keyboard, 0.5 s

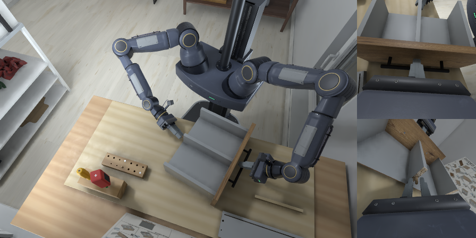R -6 925 451, 67 23 -70, -39 -70 -60, 18. L 260 875 285, -58 72 37, 53 0 85, 0. Base. Camera 988, -1 86 51, 100 2 0

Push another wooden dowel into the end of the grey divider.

R> a12 r3 w11 L> a3 w2
